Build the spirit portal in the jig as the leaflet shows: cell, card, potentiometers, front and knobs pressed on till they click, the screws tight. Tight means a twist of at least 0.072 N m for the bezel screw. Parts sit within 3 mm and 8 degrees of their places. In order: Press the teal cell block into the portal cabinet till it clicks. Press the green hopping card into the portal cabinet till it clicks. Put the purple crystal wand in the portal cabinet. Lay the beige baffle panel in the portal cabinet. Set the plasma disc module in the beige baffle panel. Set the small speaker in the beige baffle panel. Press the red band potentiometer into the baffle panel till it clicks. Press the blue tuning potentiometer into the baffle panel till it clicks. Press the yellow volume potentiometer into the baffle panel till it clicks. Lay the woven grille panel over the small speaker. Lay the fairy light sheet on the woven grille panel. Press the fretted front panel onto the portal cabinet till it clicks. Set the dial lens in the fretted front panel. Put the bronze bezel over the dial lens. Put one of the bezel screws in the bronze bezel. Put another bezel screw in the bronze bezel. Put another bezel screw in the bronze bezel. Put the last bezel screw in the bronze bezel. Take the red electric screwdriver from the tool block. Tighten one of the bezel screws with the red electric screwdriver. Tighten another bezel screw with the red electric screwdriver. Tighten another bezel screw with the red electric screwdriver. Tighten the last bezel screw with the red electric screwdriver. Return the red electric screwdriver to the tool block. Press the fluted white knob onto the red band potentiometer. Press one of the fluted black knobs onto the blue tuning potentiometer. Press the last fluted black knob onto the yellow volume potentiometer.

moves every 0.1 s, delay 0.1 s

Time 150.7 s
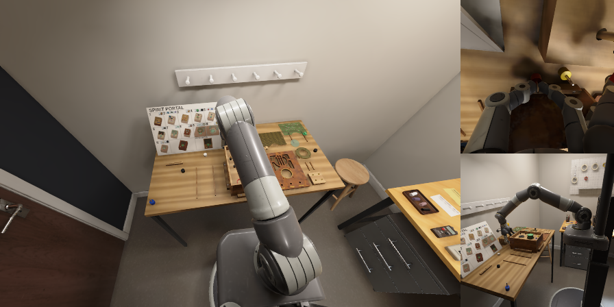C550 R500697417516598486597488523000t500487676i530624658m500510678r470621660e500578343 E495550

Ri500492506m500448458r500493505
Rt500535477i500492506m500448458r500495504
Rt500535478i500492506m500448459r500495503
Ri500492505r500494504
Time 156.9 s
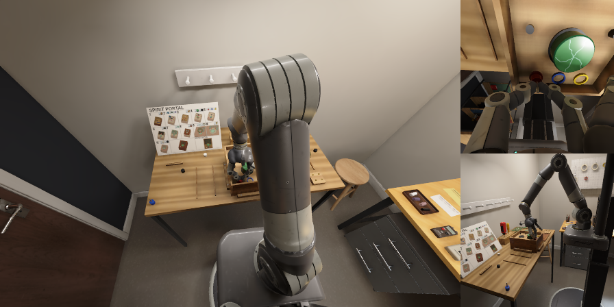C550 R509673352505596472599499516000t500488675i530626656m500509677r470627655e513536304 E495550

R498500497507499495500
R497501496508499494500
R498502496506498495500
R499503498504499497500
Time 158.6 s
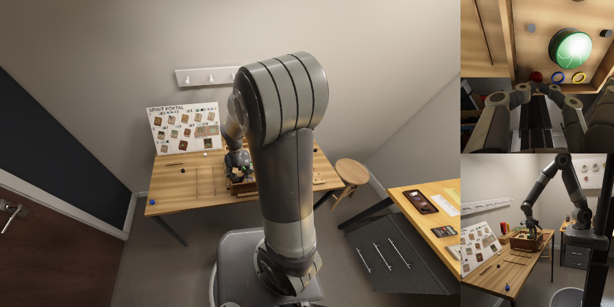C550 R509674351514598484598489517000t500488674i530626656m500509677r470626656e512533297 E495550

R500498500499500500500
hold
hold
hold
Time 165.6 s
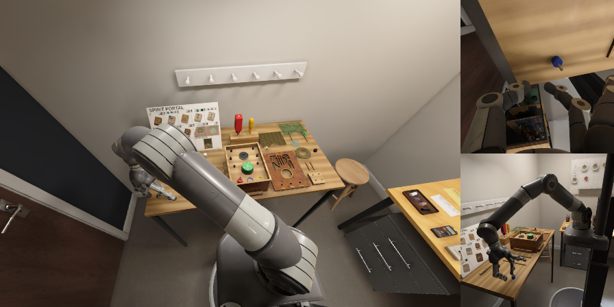C550 R404687336509596473599489493026t500475676i530625656m500524678r470625656e462568303 E495550

R528499509
R521500507
R514500504
R507500502
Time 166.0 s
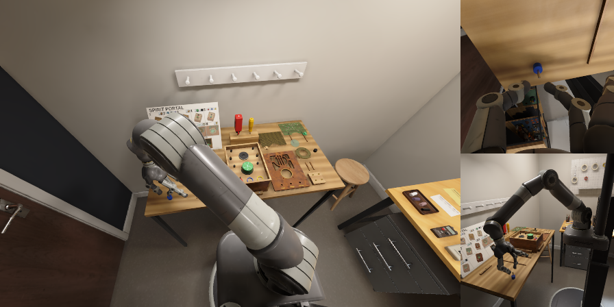C550 R415687339509596473599489493026t500475676i530625656m500524678r470625656e468563305 E495550

hold
hold
hold
hold
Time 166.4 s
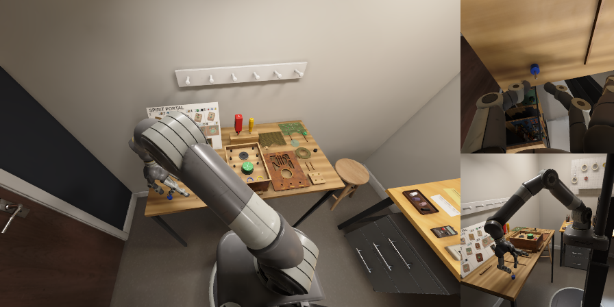C550 R416687340509596473599489493026t500475676i530625656m500524678r470625656e469562305 E495550

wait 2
R500507500
R500515500500499499500
R500519500
R499519500
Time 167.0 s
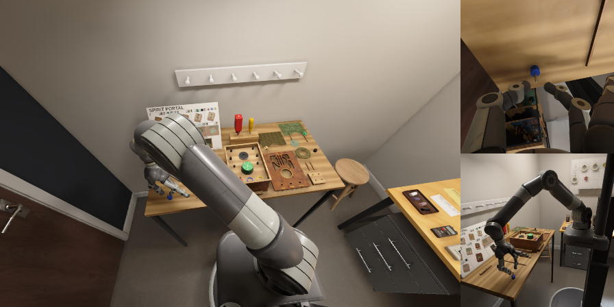C550 R416690340510596473599488493026t500475676i530625656m500524678r470625656e467564306 E495550

R500515500
R501511500
hold
hold
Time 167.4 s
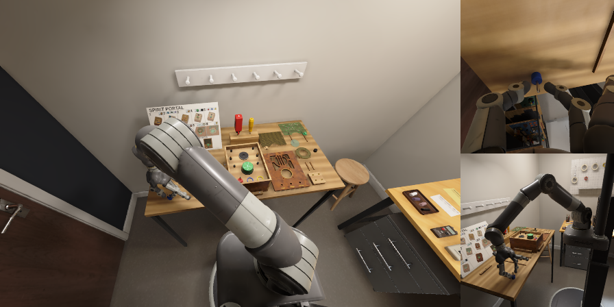C550 R416697340510596473599488494026t500475676i530625656m500524678r470625656e465568307 E495550

R500500500
hold
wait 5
Rt500505500m500495500
hold
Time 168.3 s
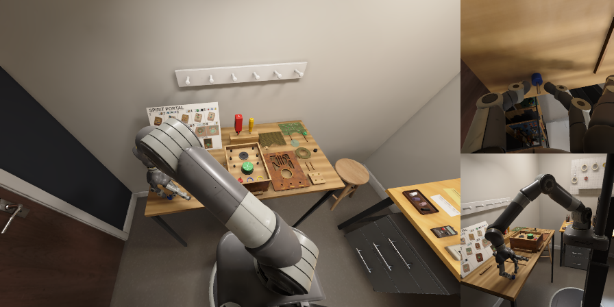C550 R415698340510596473599488493026t500475676i530625656m500524678r470625656e465568307 E495550

Rm500495500
Rt500505500m500494500
Rt500505500m500495500
Rm500494500
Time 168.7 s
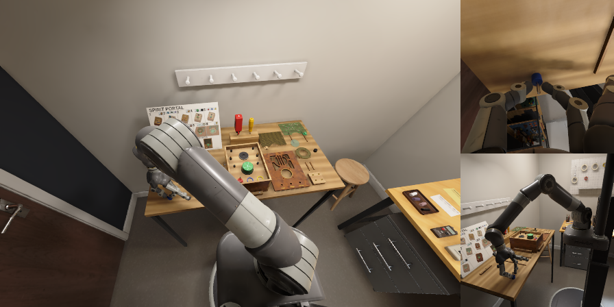C550 R415698340510596473599488493015t500479676i530625656m500518678r470625656e465568307 E495550

Rt500505500m500494500
Rt500505500m500494500
Rm500494500
Rt500505500m500499499
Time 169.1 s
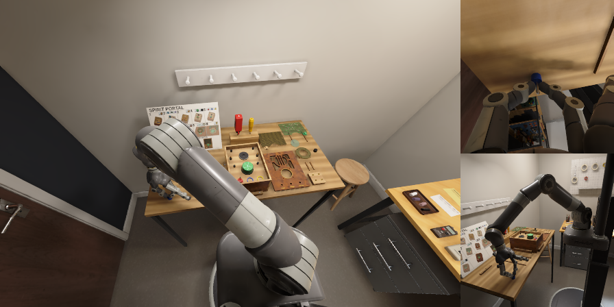C550 R415698340510596473599488493004t500484676i530625656m500512679r470625656e465568307 E495550

Rt500507497i500498501m500487494r500499501
Rt500521489i500495505m500465480r500494505
Rt500533479i500493506m500448461r500493506
Rt500535477i500492506m500444455r500493506
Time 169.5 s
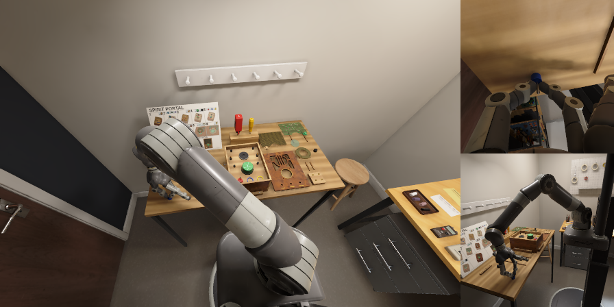C550 R415697340510596473599488493001t500487675i530623658m500512679r470624658e465568307 E495550

Ri500492506r500492506
Ri500492506r500492506
Ri500492505r500492506
Ri500492505r500492505
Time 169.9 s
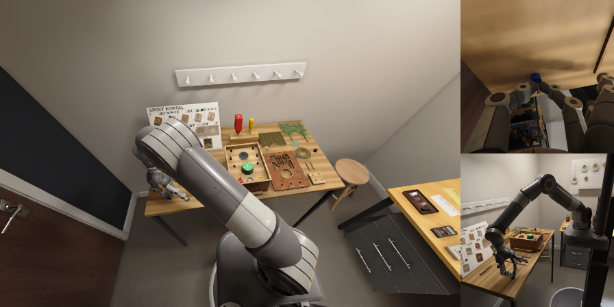C550 R415697340510596473599488493000t500488675i530614665m500512679r470614665e465568307 E495550

Ri500492505r500492505
Ri500516488r500516487
hold
Ri500518486
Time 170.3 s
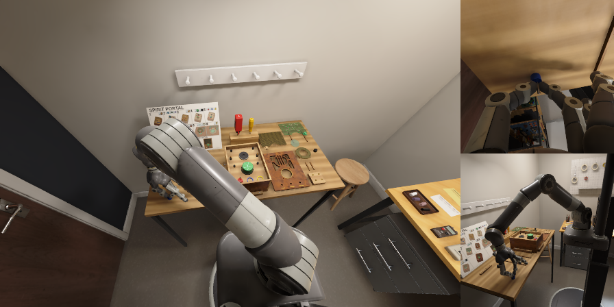C550 R415697340510596473599488493000t500488675i530608669m500512679r470609669e465568307 E495550

Rr500507494
hold
hold
hold
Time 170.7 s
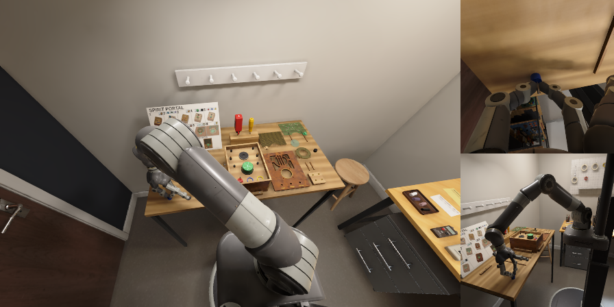C550 R415697340510596473599488493000t500488675i530626656m500512679r470626655e465568307 E495550

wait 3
R501489500
R504478500
R513470501
R524467501499500500500
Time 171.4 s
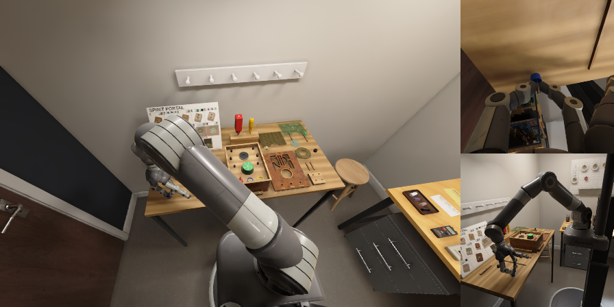C550 R417691340510596473599488493000t500488675i530626656m500512679r470626655e467565306 E495550

R536466503
R546466504498500500500
R553467504497500499500
R555470504497500499500
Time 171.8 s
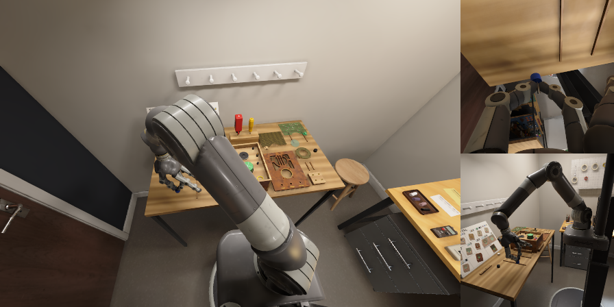C550 R434676341509595472599489493000t500488675i530626656m500512679r470626655e478552303 E495550

R556472504497499499500
R557473505497499498500
R558475505497500498500
R558477505497499498500
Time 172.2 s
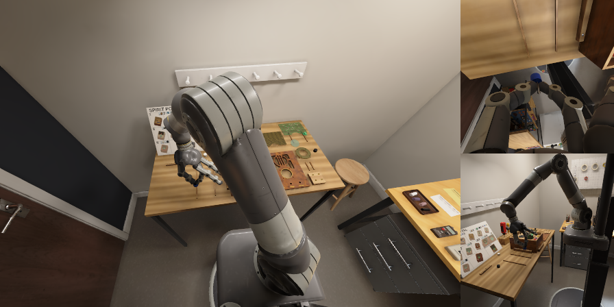C550 R458664343510594469599488494000t500488675i530626655m500512679r470626655e493541299 E495550

R559480506497499498500
R561484507497499498500
R562490508497499498500
R561496509498500497500
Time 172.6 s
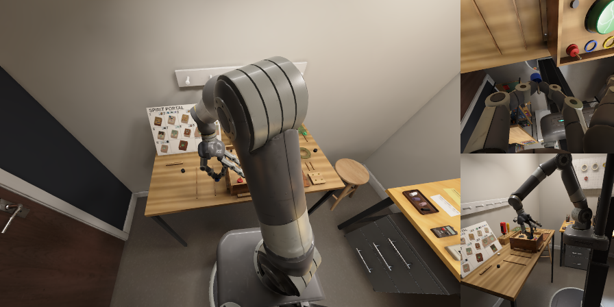C550 R484656346512593465599486496000t500488675i530626655m500512679r470626655e506534296 E495550

R558505512498500497500
R555513513498499497500
R547518513499499497500
R538520511
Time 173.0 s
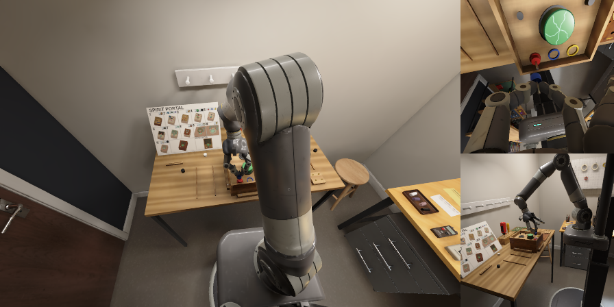C550 R509659351514592463599483497000t500488675i530626655m500512679r470626655e512534299 E495550

R528521509500499498500
R520520507
R511517504
R505513501500500499500
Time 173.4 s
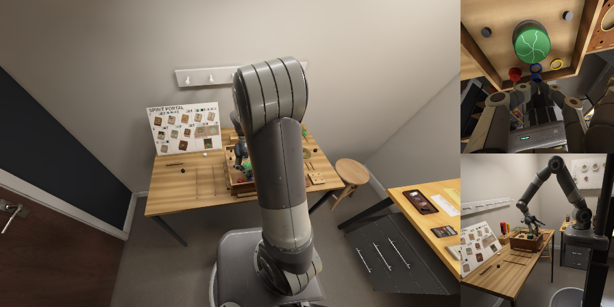C550 R521668354516591462598481498000t500488675i530626655m500512679r470626655e512538307 E495550

R501507500
hold
hold
hold
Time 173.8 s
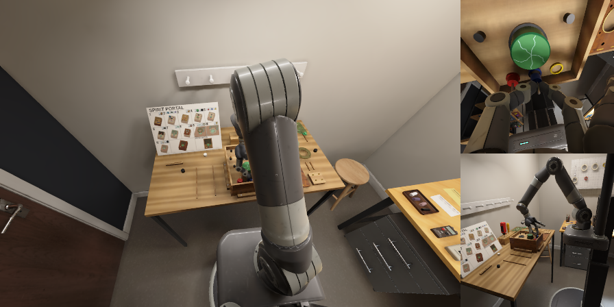C550 R521671354517591462598481498000t500488675i530626655m500512679r470626655e511539309 E495550

hold
hold
hold
R500499500499499498500
R500500500498498496500
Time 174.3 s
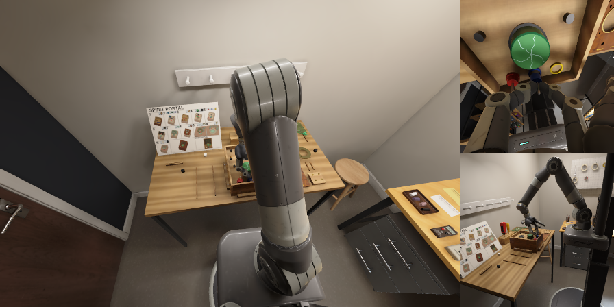C550 R521671354518591462598480498000t500488675i530626655m500512679r470626655e510539309 E495550

R499503500499499496500
R500506500
R501506500500500500500
R500505500
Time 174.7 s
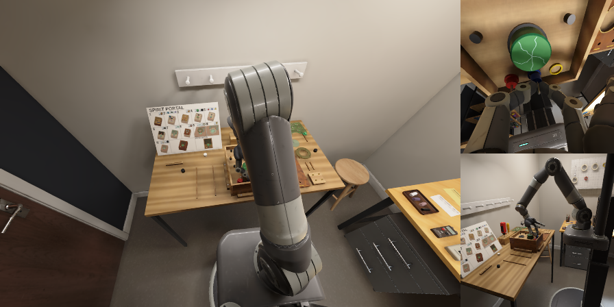C550 R521672354522590461597476500000t500488675i530626655m500512679r470626655e508541311 E495550

R499503501
R499503502
R499503502
hold
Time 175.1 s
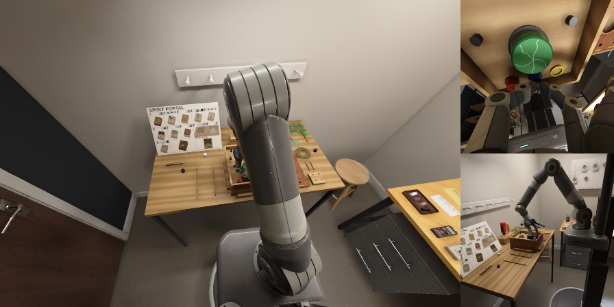C550 R521674355522590461597476500000t500488675i530626655m500512679r470626655e508542312 E495550

R501500499504501503500
R502500497508502505500
R503501496509502505500
R502502497507502504500
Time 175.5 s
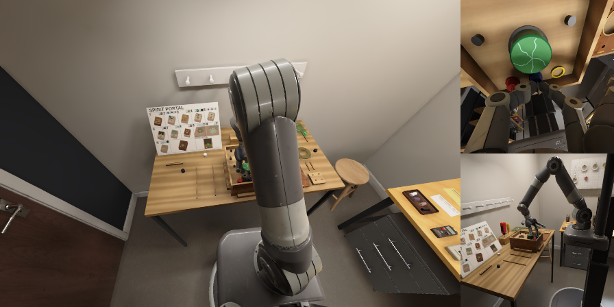C550 R521674355517593468598481496000t500488675i530626655m500512679r470626655e510539309 E495550

R501504498
R501506499
R500508500
R501510500
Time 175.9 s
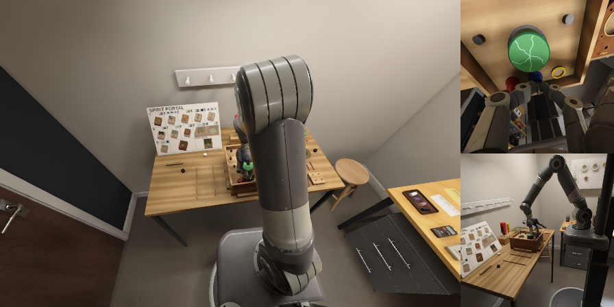C550 R521674354514595472598484494000t500488675i530626655m500512679r470626655e513537306 E495550

R501512500
R501514500
hold
R502514500
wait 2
R502508500
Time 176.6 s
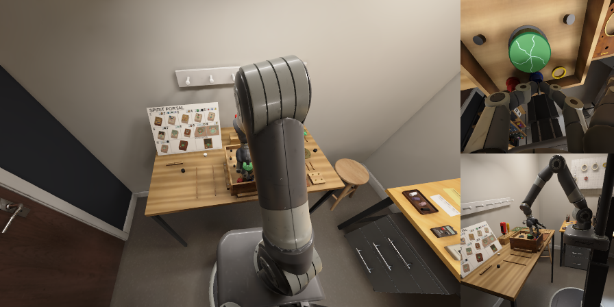C550 R521674355514595472598484494000t500489674i530626655m500513679r470626655e512537307 E495550

R502503500
R502500499
R501497499
R501496499
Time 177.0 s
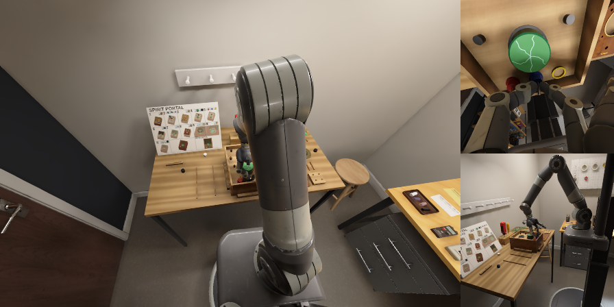C550 R521674354514595472598484494000t500489674i530626655m500512679r470626655e513537305 E495550

R501497500
hold
hold
hold
hold
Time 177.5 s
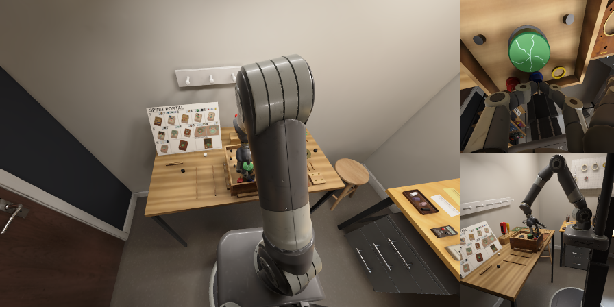C550 R521673354514595471598484494000t500489674i530626655m500512679r470626655e513537305 E495550

hold
R501501500
R501503500
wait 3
Rt500518491m500467482
Rt500501500m500499500
Rt500498500m500502500
Rt500497500m500503500
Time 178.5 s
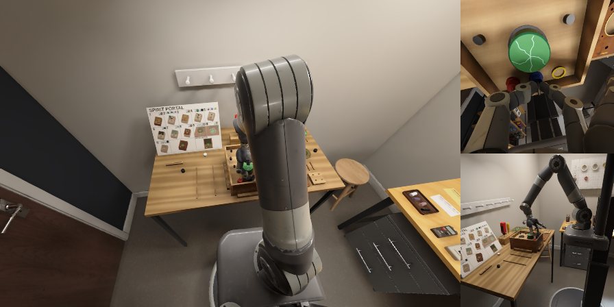C550 R521674354514595472598484494001t500489674i530626655m500513679r470626655e513537306 E495550

Rt500496500m500504500
Rt500494500m500506499
Rt500492501i500499501m500504499r500499501
Rt500491501
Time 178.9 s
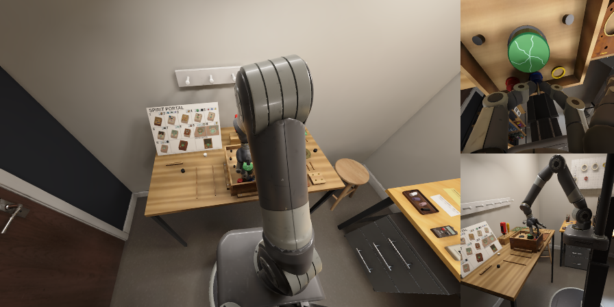C550 R522674354514595471598484494008t500485674i530626655m500516679r470626655e512537306 E495550

Rt500494502
Rt500499501m500499500
R500497500t500502501
R500491500
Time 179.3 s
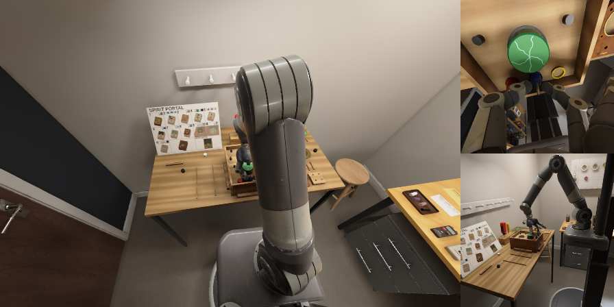C550 R522674354514595471598484494018t500477676i530625656m500519678r470625656e512537306 E495550

R500486500
R500484500
R500487500
hold
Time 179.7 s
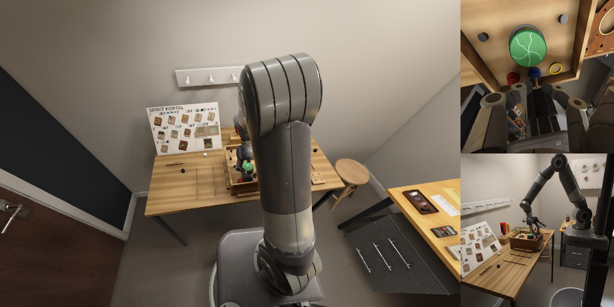C550 R522669354514595472598484494015t500480676i530625656m500518678r470625656e514535302 E495550

R500499500
hold
hold
hold
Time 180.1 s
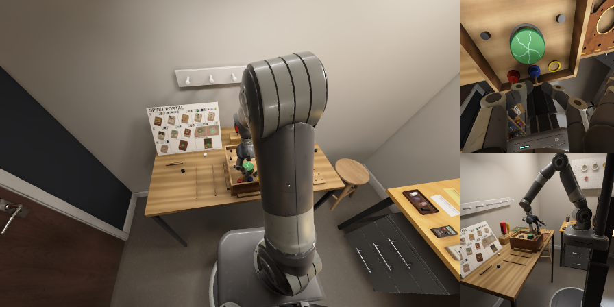C550 R522667354514595471598484494015t500480676i530625656m500518678r470625656e514534301 E495550

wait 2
R499498503501496500500t500494500m500506500
R499496506501491500500
R498495509501487500500
R498495511501485500500
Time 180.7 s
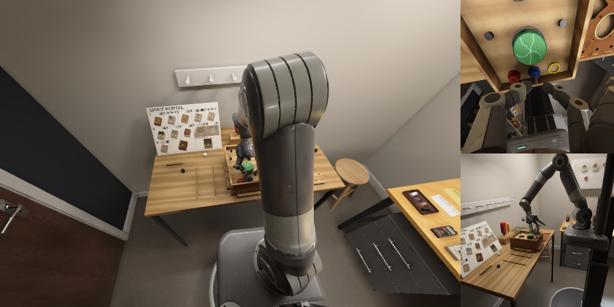C550 R521667355516595473599484500021t500477676i530625656m500521678r470625656e514534301 E495550

R498494513501482500500
R499492515502478500500
R498491517502475501500
R497491518502473501500
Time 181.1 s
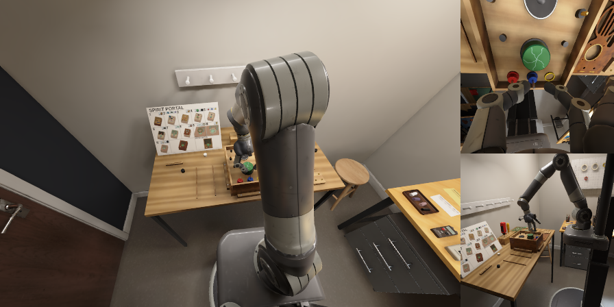C550 R521664361522596480595484528026t500474676i530625656m500524678r470625656e514534300 E495550

R498491520503472501500
R498491520503472501500
R498491519502472502500
R498491520502471502500
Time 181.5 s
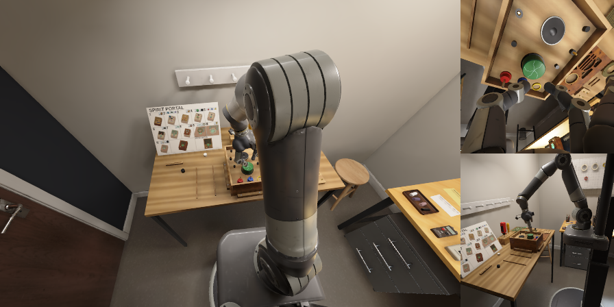C550 R520660370526596494575484564026t500474676i530625656m500524678r470625656e516532297 E495550

R499492521502471502500
R498493520501472502500
R498494520501472502500
R499494521501472502500
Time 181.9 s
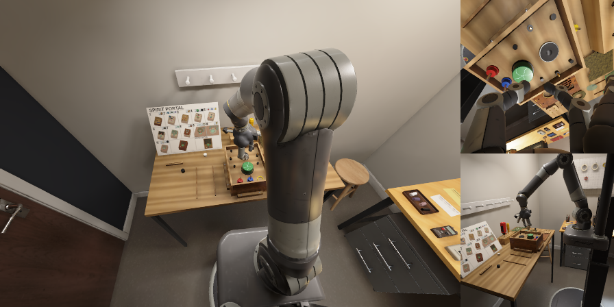C550 R518656379523597507541484590026t500474676i530625656m500524678r470625656e519531296 E495550

R499495520501471503500
R499496520500471503500
R500497521500472503500
R499499522500472503500
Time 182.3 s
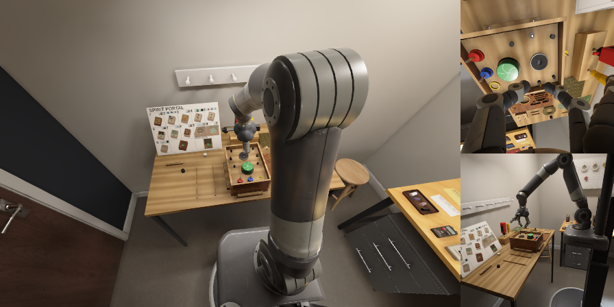C550 R518654389514598515498485599026t500474676i530625656m500524678r470625656e522531297 E495550

R499500522500471502500
R499502522499471502500
R499504522499472502500
R500507522499472502500
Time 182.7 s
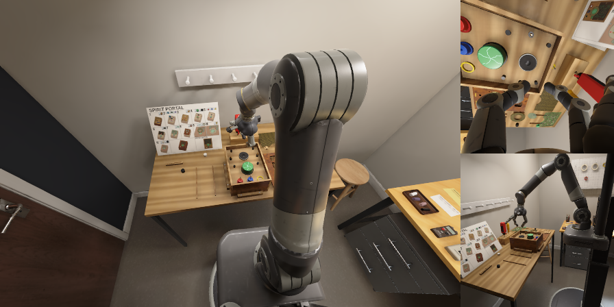C550 R517654398503598518457485589026t500474676i530625656m500524678r470625656e526533303 E495550

R500509522498471502500
R499512521498471502500
R499515521498472501500
R499518521498472501500
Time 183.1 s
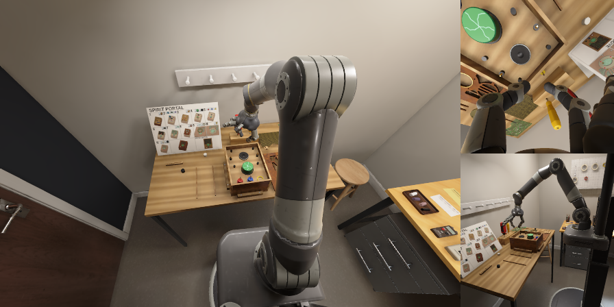C550 R516658408493599514423486563026t500474676i530625656m500524678r470625656e531539314 E495550

R500520519498473501500
R500522517498475500500
R499522515499478500500
R499522514499480500500
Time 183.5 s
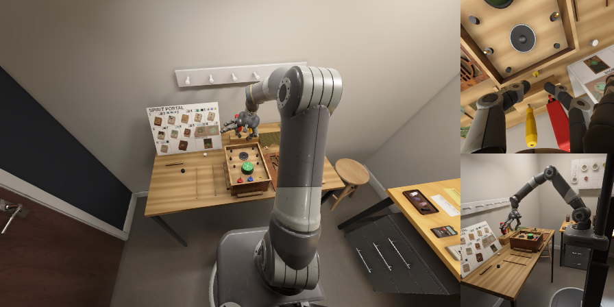C550 R516667416488599506405487527026t500474676i530625656m500524678r470625656e536549327 E495550

R500524513499481500500
R500526512499481500500
R500526510499484500500
R499524508500488499500
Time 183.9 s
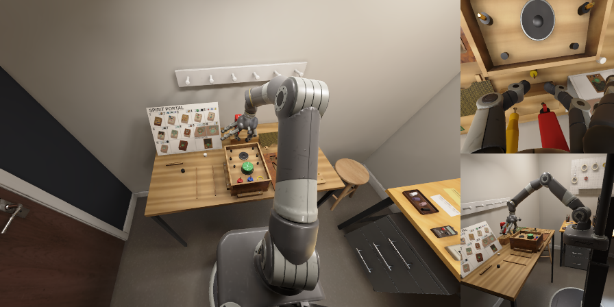C550 R515678422487599500401487497026t500474676i530625656m500524678r470625656e539560337 E495550

R500520504500493499500
R500514502500496500500
R500507501
hold
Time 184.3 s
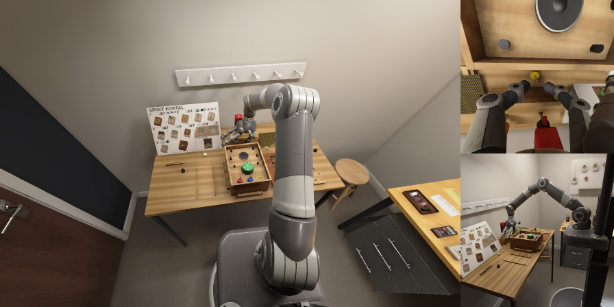C550 R515687424488599497402488484026t500474676i530625656m500524678r470625656e540567343 E495550

hold
hold
hold
hold
hold
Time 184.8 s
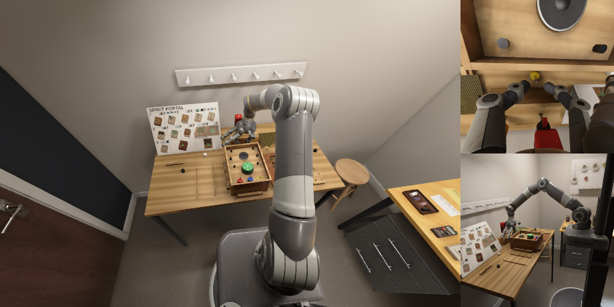C550 R515687424488599498402488484026t500474676i530625656m500524678r470625656e540567343 E495550

hold
R500505500
R500510500
R500513500
R500513500
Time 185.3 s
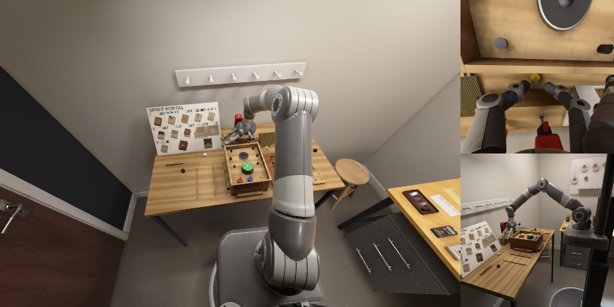C550 R515690424488599498402488484026t500474676i530625656m500524678r470625656e540568344 E495550

R500512499
R501512500
R501511500
R500510500
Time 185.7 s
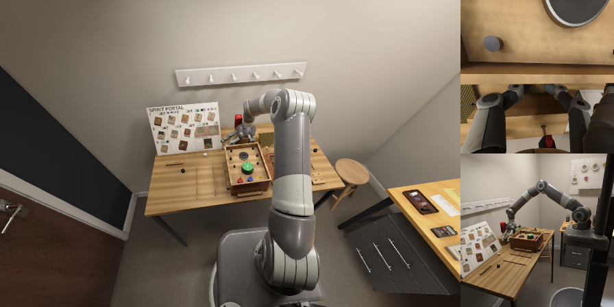C550 R515695424488599498402488484026t500474676i530625656m500524678r470625656e540571345 E495550

hold
R500501500
hold
hold
hold
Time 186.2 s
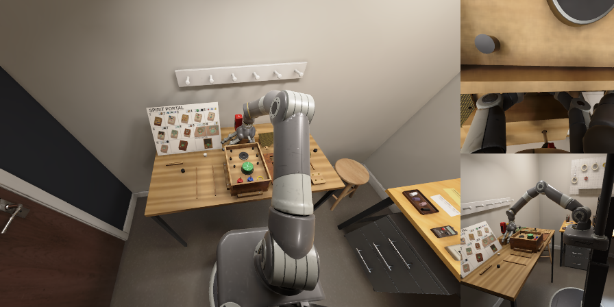C550 R515697424488599498402488484026t500474676i530625656m500524678r470625656e540572346 E495550

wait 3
Rt500506500m500494500
hold
Rt500506500m500494500
Rt500506500m500494500
Rt500506500m500494500
